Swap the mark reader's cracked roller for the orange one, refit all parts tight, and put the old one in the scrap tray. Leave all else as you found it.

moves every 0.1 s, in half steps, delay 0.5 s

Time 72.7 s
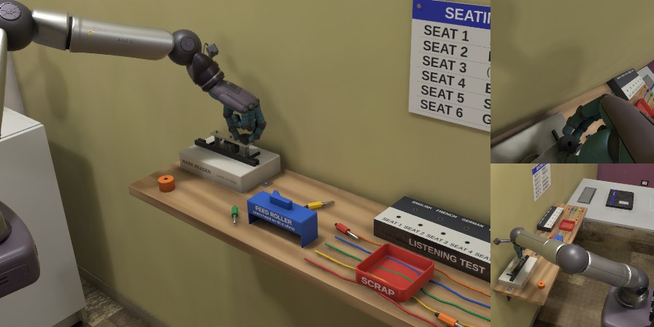C527 R491648582500600500597500475020t515529624i524563625m506565625r490540565l479539558e381573562

R501500496500406502500l500500498
R498500498500398500500t500513496r500501497l500501498
R498500498502396498500t499515496i499494498m500494498l500501498e606432353
R498500498502394498500r500501498l500501498
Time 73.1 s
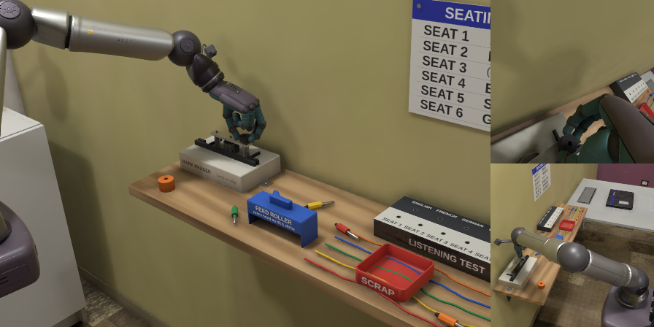C527 R491648582500600500599500485019t516529624i524563625m506564625r490540561l479540556e383568558

R498498498502394500500r500501498
R498498500502386500500t498514496
R500498500502374500500
R500498498504364501500
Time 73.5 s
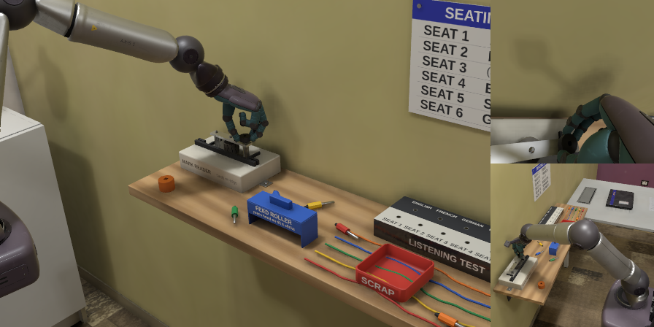C527 R491649582499600499594501534019t517530624i524563625m506563625r490541558l478541553e396554538

R500498498504358503500e616574449
R500498498504356503500
R500498498504356503500
R500498498504368503500
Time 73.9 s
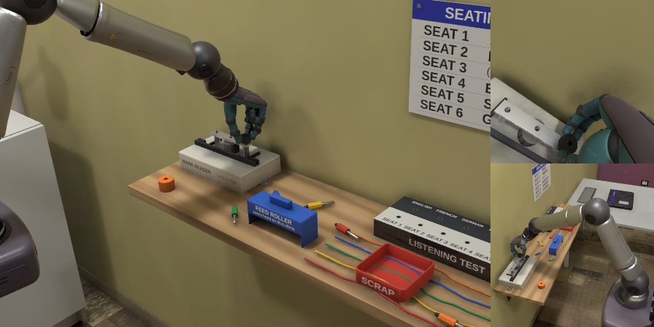C527 R491649582500600498559502581018t516530624i524563625m506564625r490542556l478541551e413553518

R500500498502390502500
R498500498500422502500
R498500498500454502500
hold
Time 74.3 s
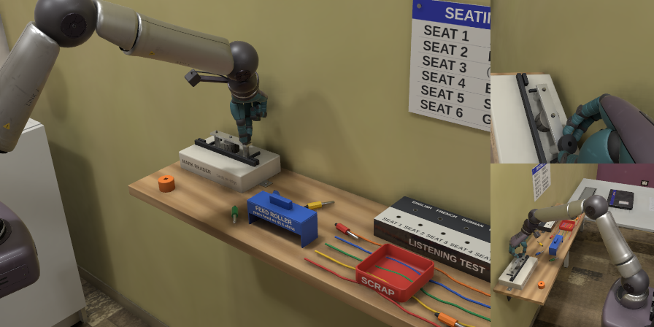C527 R491648582501600498487502599019t516529624i524562625m506563625r490542556l478541551e431565512

hold
hold
hold
R498500500500504502500t498510497i500496499m500496498r500501500
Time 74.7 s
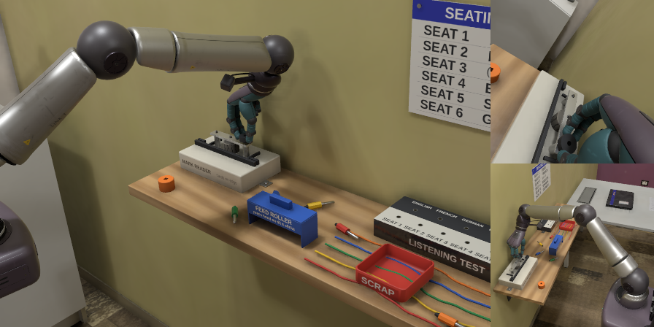C527 R491648582501600500435501576019t517529624i524563625m506563625r490542556l478541551e439578517

R498500500500512502500t499503500i500499500m500499500
R498500500500536500500t500499500i500501500m500501500r500499500
R498500500498562500500t500497500i499503500m500503500r500499500
R498498498498596500500t500496500i500505500m500504500e444410468
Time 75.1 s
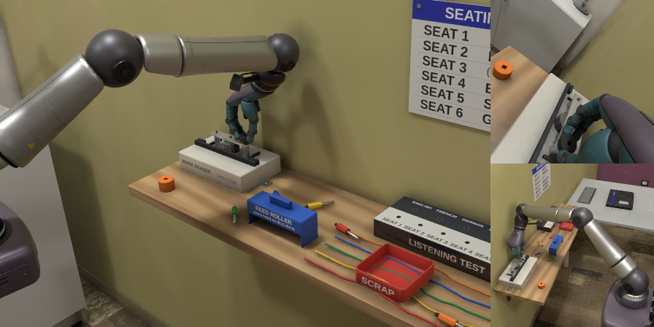C527 R491648581501600500430500572019t517530624i524563625m506563625r490542556l478541551e440580517

R498500498500622500500
R499498496500640500500i500502500m500502500
R497498496502648500500
R499498494500648498500m500501500r500500501l500500501
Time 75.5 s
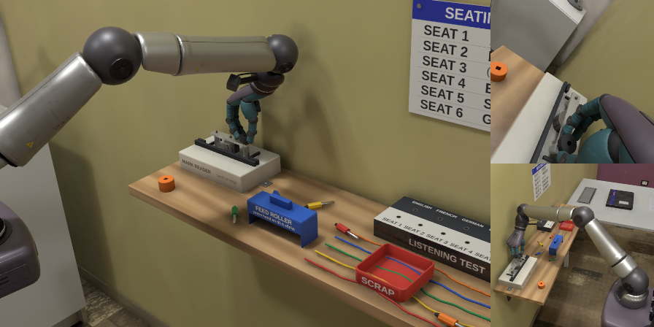C527 R491648582500600500442500581023t517527625i524565625m506565625r490542556l478541551e438575515

R499500494500644498500t499500500r500500503
R499498496500632498500i500501500r500499503l501498505e378464603
R498496498503622496500r500499507l500499503
R500494500501614496500l501497504
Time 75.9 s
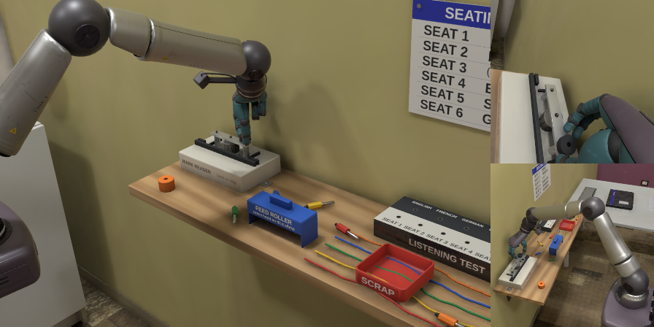C527 R491649582500600499507501600029t517524625i524568625m506568625r490542556l478541551e425559512

R500492500501614496500l501498503
R502492500501616496500r500500502l501499503
R502488502499614496500r500500502
R499486504499606496500
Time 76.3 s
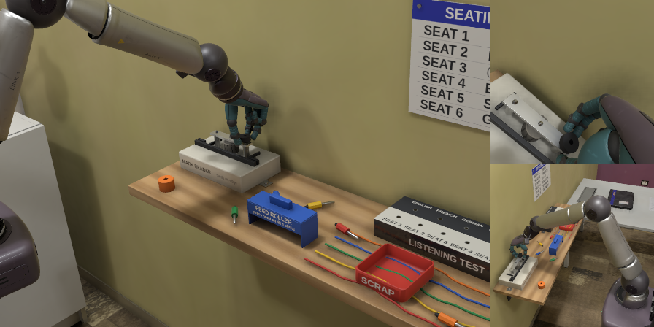C527 R491650581498600499573502568030t516524625i524569625m506569625r490540561l478540555e407552525

R497488504499584496500l500501501
R498492502499554496500
hold
hold
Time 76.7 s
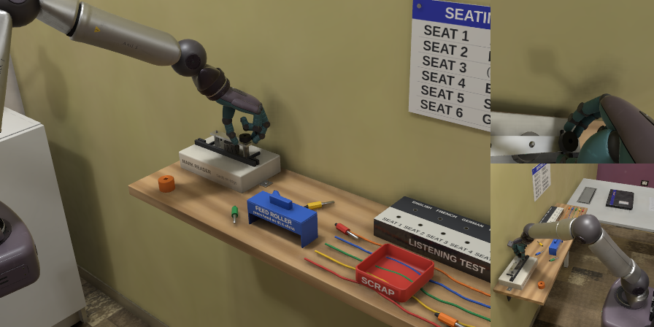C527 R491650581498600501599502513030t516524625i524569625m506569625r490540565l479538558e389560549

hold
hold
Rt499506500i500496500m500495500
hold
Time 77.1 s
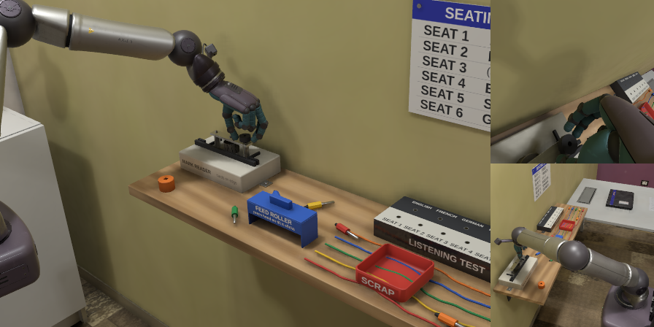C527 R491648582500600501597500476030t516524625i524569625m506569625r490540566l479539559e382571561

Rt500506500i500495500m500495500
Rt500501499i500495500m500495500
Ri500495500m500499500
Rt500505499i500499500m500498499
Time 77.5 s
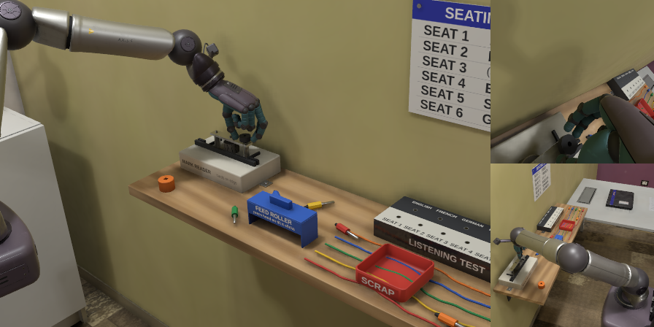C527 R491648582500600500597500475028t515525625i524568625m506568625r490540566l479539559e381572561

Rt501512498i499498499m500497498r500500498l500500499
Rt501514497i499497499m500495498r500500497l500500497
R498498498500498500500
R501498496500484500500i499496498r500500497l501501497
R501500496500466500500r500500497
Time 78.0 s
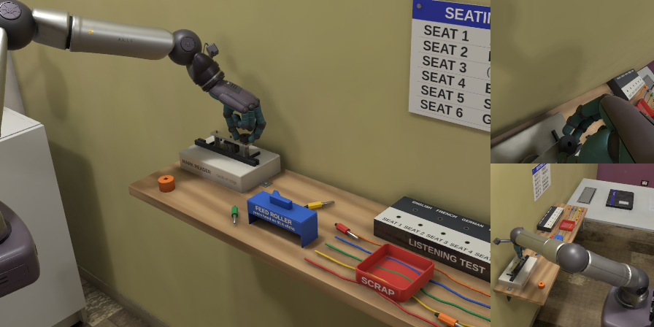C527 R491648582500600500597500475021t515527625i524563626m506564626r490540566l479539559e382572561

R501500496500442502500l501501498
R501500496500420502500r500500497l500500498
R501502496500406500500
R500500498502398500500t500513496i499495499m499495498r499500497l500500498
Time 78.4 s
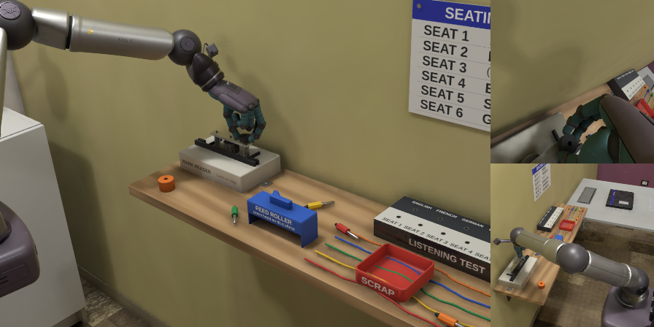C527 R491648582500600500597500477019t515529625i524564625m507564625r490540563l479539556e381572561

R498500498502396498500t499515496i499494499m499494498l500501498e608434353
R498500498502394498500t499516496r500501498
R498498498500394498500i499493498l500501499
R500498498502386498500t498515496r500501499
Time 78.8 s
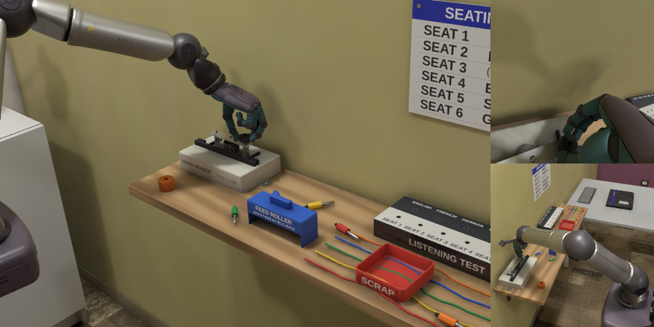C527 R491649582499600499599501514019t516529625i524564625m507563625r491540559l479540554e388560549

R500498500502374500500r499501499
R500498498504364501500
R500498498504358501500e616576449
R500498498504356503500i499494499r500502499
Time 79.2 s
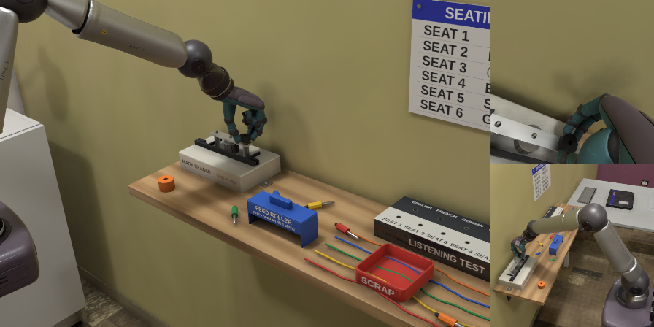C527 R491649581499600499576501565018t517530625i523564625m505563625r490541557l479541552e405551527

R500498500504356503500
R500500498502368502500
R500500498502388502500
R500500498502420502500
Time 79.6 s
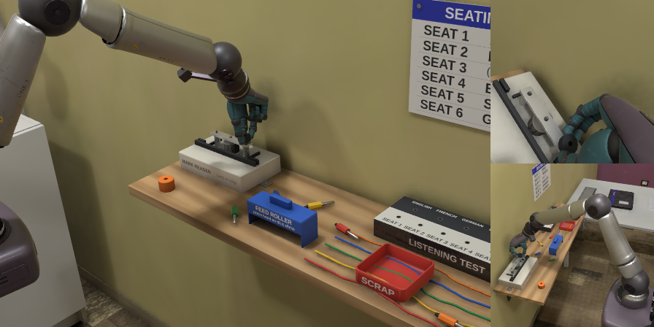C527 R491648581501600498516502599018t516530625i523563625m505563625r490542556l478542551e423557512

R500500498500454502500t497516495
hold
hold
R498500500t496514495
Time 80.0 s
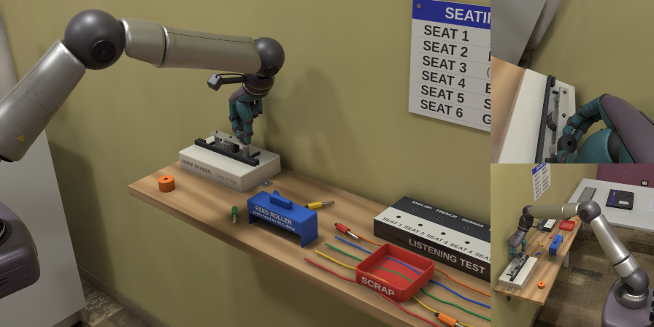C527 R491648581501600500447501584018t517530625i524564625m506563625r490543556l478542551e437573514

hold
R498498498500500500500
hold
hold
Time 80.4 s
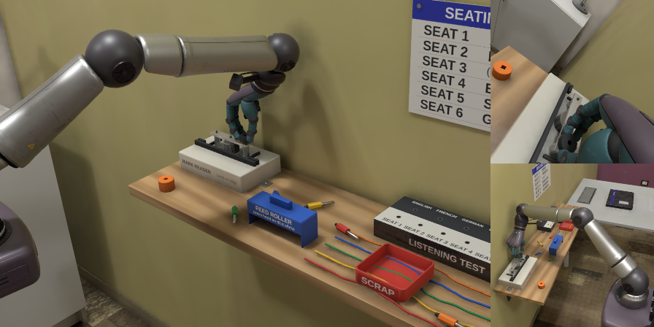C527 R491648581500600500431500572018t516531625i524564626m506563625r490543556l478542551e440580517

hold
R498500500500504500500t498511497i499494498m501494498
R498500502500512500500t499504499i500498499m500498499
R498500502500534500500t500499500i500501500m500501500
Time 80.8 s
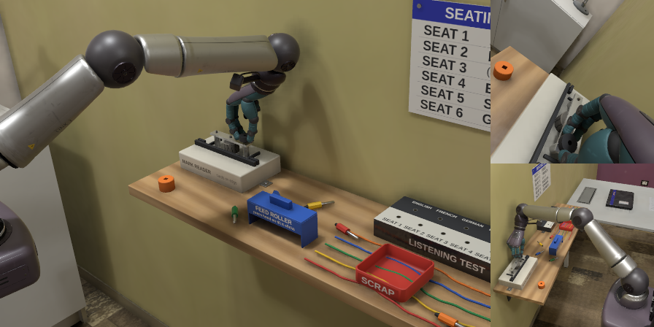C527 R491648581500600500431500572018t515531624i524564626m506564625r490543556l478542551e440580517

R498500500500562502500t500497500i500503500m499503500
R498498500500596500500t500496500i500505500m500505500
R498498500500622500500t500496500r500499502l500499503
R496498497500640500500t500497500r500498506
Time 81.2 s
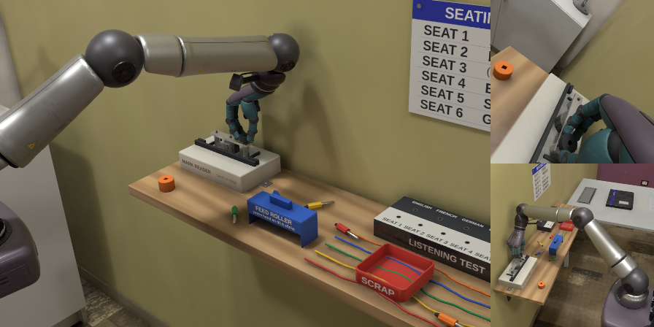C527 R491648581501600500432500573019t515530624i524564625m506564625r490543556l478542551e440579516

R497500496500648500500r500499504l501497504
R499500494500646500500r500497504l501499504
R499500494500640498500t500501500r500498504l501499504
R499498496502630498500
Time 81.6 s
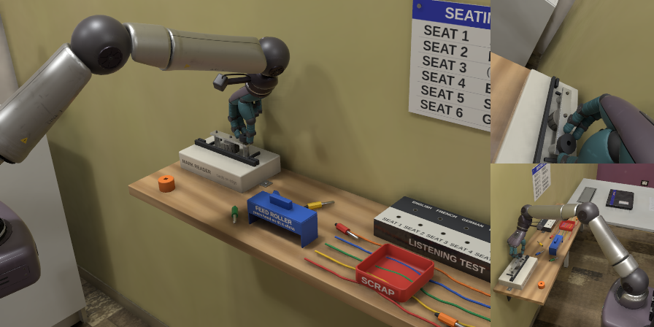C527 R491648582500600500468500595029t515525625i524569625m506568625r490543556l478541552e433567511

R498496498503620496500r500500502l500500502e379484621
R500496498503612496500r500500502
R500494498500610498500r500501502l500500501
R502492498500612498500
